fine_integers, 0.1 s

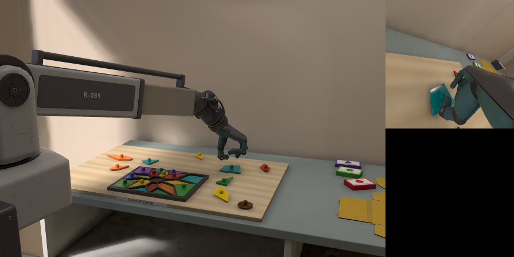R 819 -115 48, -1 0 -100, 80 -59 -1, 8, tips 18 28 104, 18 67 105, 7 36 86, -9 31 78, -18 32 71. Base. Camera -396 -684 489, 83 49 -24, 51 -86 0
81888,-11540,4813,-28000,-14115,120,826,1786,2812,10420,1785,6706,10493,673,3571,8605,-860,3121,7834,-1836,3196,7053,0,0,0

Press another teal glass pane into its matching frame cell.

82130,-11608,3915,-28039,-14132,72,795,1780,2818,10420,1842,6657,10430,668,3544,8550,-839,3168,7707,-1802,3194,7085,-3,-4,1
